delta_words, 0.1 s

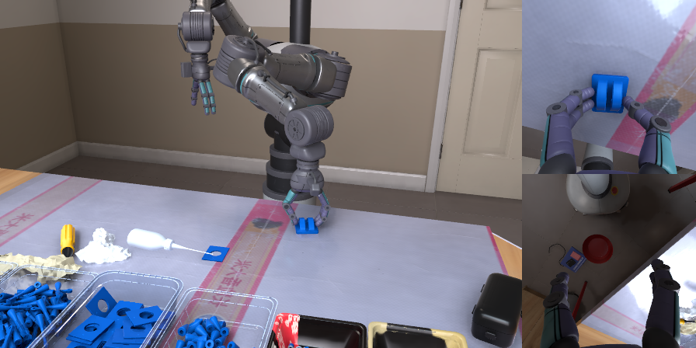R -134 254 1077, 0 100 0, 48 0 -88, 83, tips 0 -50 96, 8 49 97, -8 49 97. L 79 388 774, 0 100 0, -100 0 -3, 29, tips 0 20 96, 8 -21 97, -8 -21 97. Camera 1124, 0 36 93, 100 0 0

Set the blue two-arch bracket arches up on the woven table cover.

L up 2 tipaway 0 open 16t500509500i500492500m500492500
